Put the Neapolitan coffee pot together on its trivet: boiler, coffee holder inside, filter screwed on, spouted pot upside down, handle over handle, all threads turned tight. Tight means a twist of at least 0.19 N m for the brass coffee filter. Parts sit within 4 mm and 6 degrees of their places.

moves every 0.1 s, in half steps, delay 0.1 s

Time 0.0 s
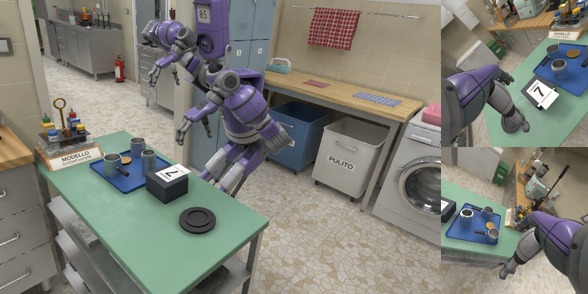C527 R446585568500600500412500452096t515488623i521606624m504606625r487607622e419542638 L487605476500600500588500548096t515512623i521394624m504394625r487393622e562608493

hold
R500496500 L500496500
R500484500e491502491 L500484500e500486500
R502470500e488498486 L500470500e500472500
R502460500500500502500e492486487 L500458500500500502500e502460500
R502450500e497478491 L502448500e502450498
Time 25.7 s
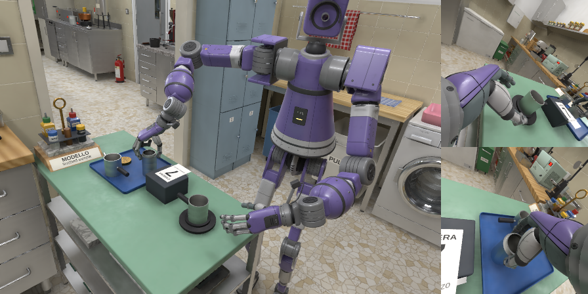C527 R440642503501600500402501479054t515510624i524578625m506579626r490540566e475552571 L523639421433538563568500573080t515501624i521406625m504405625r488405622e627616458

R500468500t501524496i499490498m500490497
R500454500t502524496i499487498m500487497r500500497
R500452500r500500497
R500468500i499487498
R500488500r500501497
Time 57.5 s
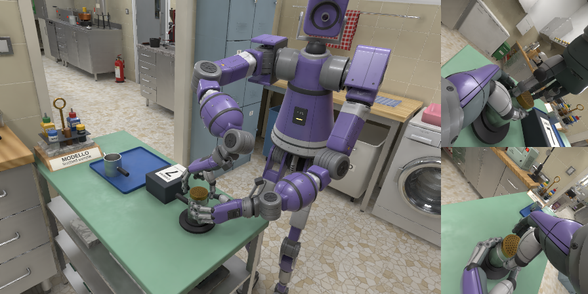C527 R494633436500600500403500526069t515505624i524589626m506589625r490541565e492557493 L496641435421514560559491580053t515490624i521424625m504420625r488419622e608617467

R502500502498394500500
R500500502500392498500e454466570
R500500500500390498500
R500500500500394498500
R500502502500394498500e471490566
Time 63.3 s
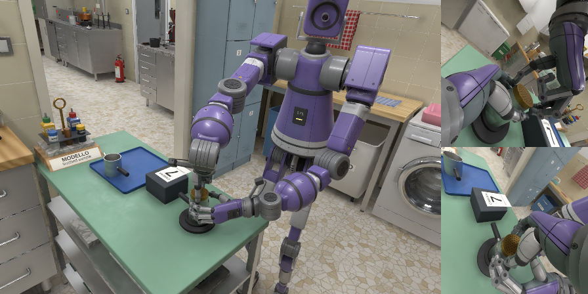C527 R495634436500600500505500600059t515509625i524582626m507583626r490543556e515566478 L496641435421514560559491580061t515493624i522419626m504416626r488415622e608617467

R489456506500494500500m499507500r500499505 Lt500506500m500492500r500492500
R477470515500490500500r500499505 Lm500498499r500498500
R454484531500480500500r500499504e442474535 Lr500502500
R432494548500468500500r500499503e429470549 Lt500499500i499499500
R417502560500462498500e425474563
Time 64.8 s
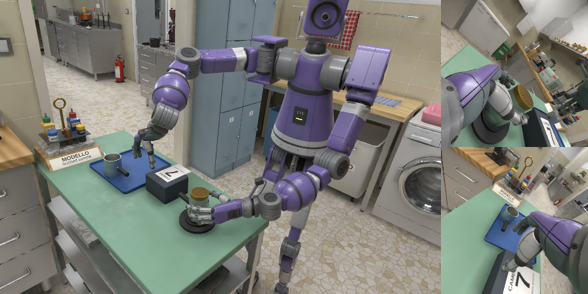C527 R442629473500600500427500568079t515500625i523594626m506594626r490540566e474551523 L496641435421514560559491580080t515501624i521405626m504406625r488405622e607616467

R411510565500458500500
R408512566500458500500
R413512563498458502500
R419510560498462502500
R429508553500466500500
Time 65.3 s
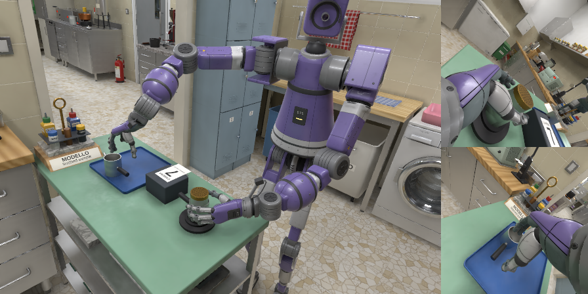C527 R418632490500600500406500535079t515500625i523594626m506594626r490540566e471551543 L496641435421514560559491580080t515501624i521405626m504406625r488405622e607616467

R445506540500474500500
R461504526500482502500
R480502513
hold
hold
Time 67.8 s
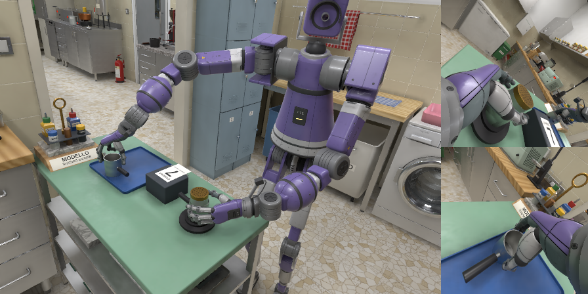C527 R405649500500600499401501515073t515502625i523592626m506590626r490540566e471559544 L496641435421514560559491580080t515501624i521405626m504406625r488405622e607617467

Rt500504500i500497500m500495500
Rt500504500i500497500m500495500
Rt500504500i500497500m500495500
Rt500499500i500497500m500499500
Ri500497500
Ri500496500
hold
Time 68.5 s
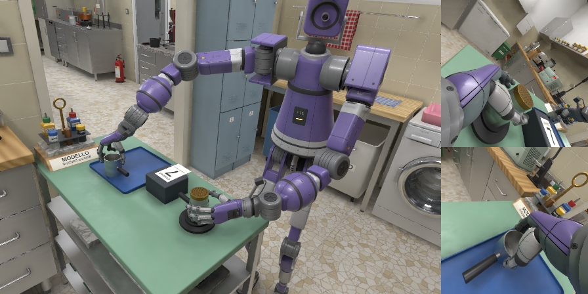C527 R405649500501600500401501515064t515506625i523585626m506584626r490540566e471559544 L496641435421514560559491580080t515501624i521405626m504406625r488405622e607617467

R500498500i500496500
R500484500t500501500i500501500m500499500
R500468500t501515499i500495499m500493498r500500499
R500454500500498500500t502529497i499488499m500486497r500500497
R500452500t502537493i499482497m500482495
R500466500r500500497
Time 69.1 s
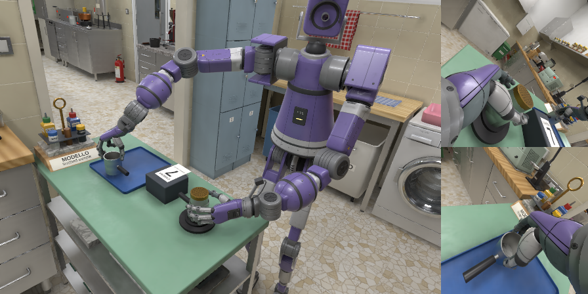C527 R405643500501600500401501514059t516508624i524583625m506582625r490540564e471556547 L496641435421514560559491580080t515501624i521405626m504406625r488405622e607617467

Rt502537492i498480497m500480495r500500497
hold
Rr500501497
R502496498 L503500496
R511480492497502493500 L521496485
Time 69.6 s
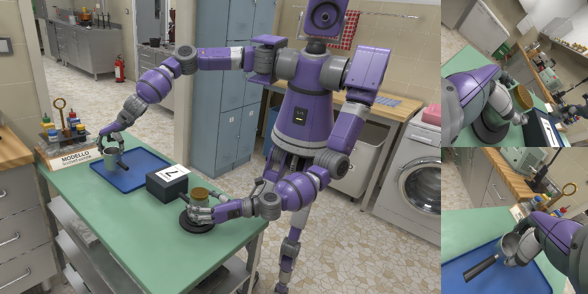C527 R405639500501600500401501514058t515509625i524582625m506582625r490540560e471554549 L496641435421514560559491580080t515501624i521405626m504406625r488405622e607617467

R525462484493506483500r500501498 L537494472
R545454471485510467500 L544492469
R563456461481512456500 L541486470498500502500
R574460457478512450500r500501498 L522468487489504506500
R578464454476514446500 L504446503480510509500
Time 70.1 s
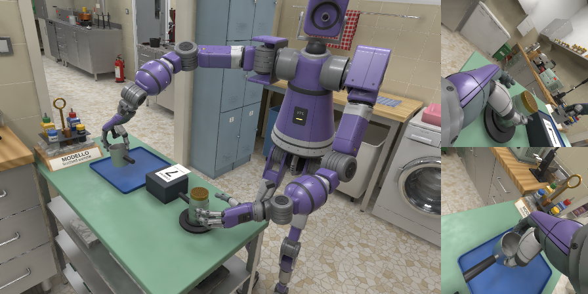C527 R415630494521597490405523519058t515509625i524582625m506582625r490542557e471550551 L504639429421514559559492580080t515501624i521405626m504406625r488405622e614617464

R578470454476514446500 L489422520469516513500
R583474453475516443500e499498494 L483406532463518516500
R585478453475516441500e499502494 L481404540463518516500e503492480
R585480453475514443500e499510494 L486418536468516513500e509486467
R587484453475514443500 L492438527476512510500e509486471
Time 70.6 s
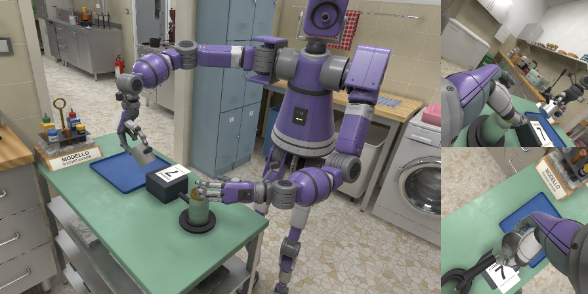C527 R438621481561571464431570520058t515509625i524582625m506582625r490543555e471550551 L502619434427522564568520570080t515501624i521405626m504406625r488405622e616616461

R587486453475516443500 L497460518485508508500e502492486
R589490453475516441500 L498480512493504505500e501498496
R589492451475516443500 Le498500500
R589496451475516443500 L500498500
R593498452475516441500
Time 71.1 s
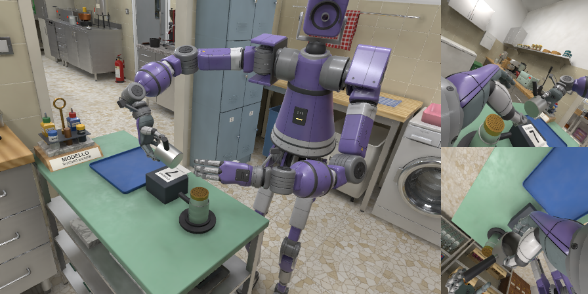C527 R462615467580522444478597507058t515509625i524582625m506582625r490543555e471555551 L501609439430527566571533562080t515501624i521405626m504406625r488405622e617614457

R586504457478514448500
R573510463481512456500
R551516474487510468500
R533520485491506480500
R515512492495502491500
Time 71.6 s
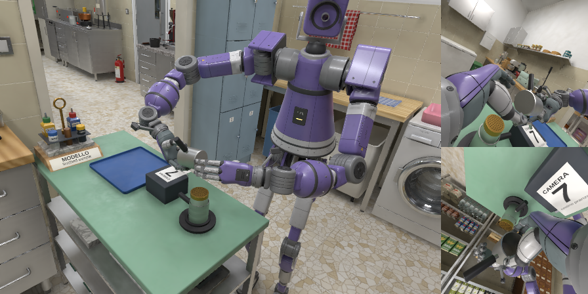C527 R482615456572477435520597489058t515509625i524582625m506582625r490543555e473565551 L501609439430527566571533562080t515501624i521405626m504406625r488405622e617614457

R506506499
hold
hold
hold
hold
hold
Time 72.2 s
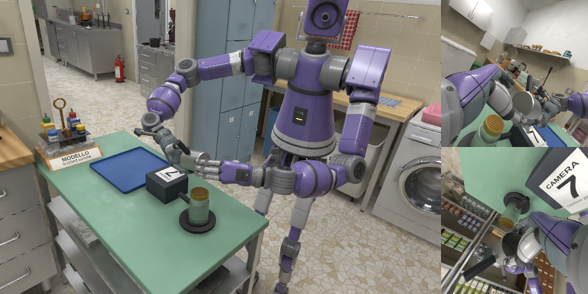C527 R484616455571473435524596487058t515509625i524582625m506582625r490543555e473567550 L501609439430527566571533562080t515501624i521405626m504406625r488405622e617614457

L494506513499494504500
L488510526501490506500
R500500500 L481512531501492506500
L476510524
L474508520
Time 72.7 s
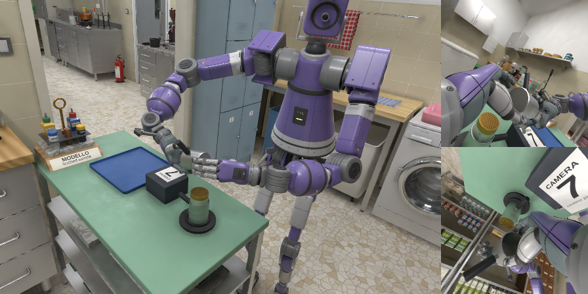C527 R484616455571473435524596487058t515509625i524582625m506582625r490543555e473567550 L498611444425524562566536566080t515501624i521405626m504406625r488405622e616617462

L479504515
L488504510
L497502504
hold
hold
Lt500496500i500501499m500503500r500502500
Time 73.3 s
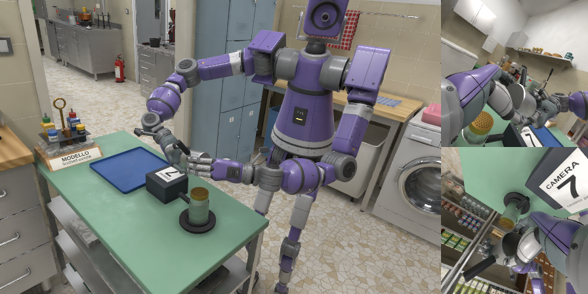C527 R484616455571473435524596487058t515509625i524582625m506582625r490543555e473567550 L494612446425524562566536566080t515501624i521405626m504406625r488405622e613617464

Lt500494500i500504499m500505500r500504500
Lt500494500i500504500m500505500r500504500
Lt500494500i500507500m500505500r500504500
Lt500495500i500507500m500505500r500504500
Lt500495500m500505500r500504500
Lt500495500i500506500m500505500r500504500
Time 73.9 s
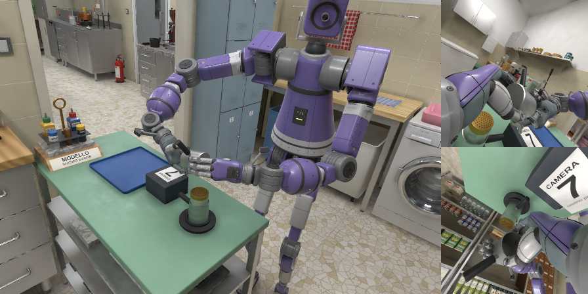C527 R484616455571473435524596487058t515509625i524582625m506582625r490543555e473567550 L494612446425524562566536566064t515493624i521414625m504414625r488411622e613617464

Lt500499500i500501500m500500501r500505500
Lt500486499i500508500m500503500r500507500
Lt501472496i500515499m500507499
R500500500t502528495i498485498m500485497 Lt503463493i500521498m500511498
R500500500500500498500t500510500i499495500m500495500 Li499522498
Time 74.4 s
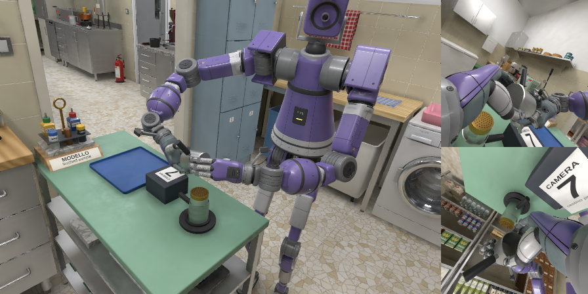C527 R484616455571473435524596487058t515509625i524582625m506582625r490543555e473567550 L494612447425524562566535566059t515490624i521415625m504415626r488420622e613617464

Rt500499500i500501500m500501500 Lt503464492i499524497m501514498r500502500
Rt500499500i500501500m500501500 Lm501514497
Rt500499500i500502500m500502500 Li499524496
Rt500498500i500502500m500502500
Rt500495500i500505500m500505500r500499502
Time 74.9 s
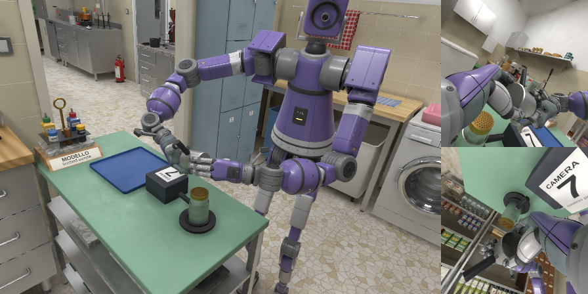C527 R484616455571473434524596487063t515506624i524585625m506584625r490543555e473568550 L494612446425524562566535566058t515489625i522416625m504416625r488422622e613617464

Rt500492500i500510500m500510500r500499505
R497502504r500498507
R483508518t500497500i499504500m500505500r500498506
R466512533r500499505
R465516543500500502500
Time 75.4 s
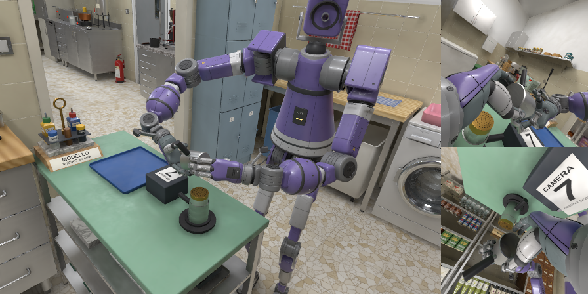C527 R482617458571473435524596487081t515498625i524594625m506594625r490540563e473568550 L494612446425524562566535566058t515489625i522416625m504416625r488422622e613617464

R474516550502500502500t500501500r500500502 L498498500498500500500
R501514559503500505500 L497488495492504497500
R525510561505500505500e501472555 L493478493483508493500
R534506550505500505500 L490474486466516484500
R529504531 L487478482451522478500
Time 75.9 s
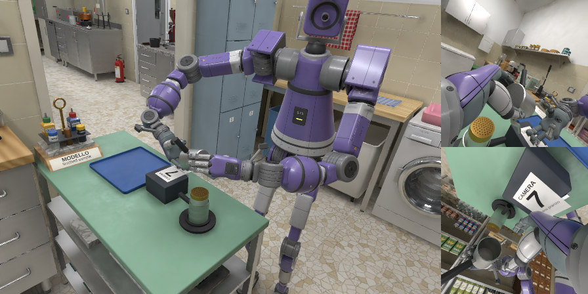C527 R481621472571477434521597489080t515499625i523594625m506594625r490540566e474565559 L493609446429532563570539560058t515489625i521416625m504416625r488422622e612615460

R518502517502500502500 L487482478443524475500
L491490480442526472500
L497494483440526472500
L501498484438528472500
L506506487440526472500
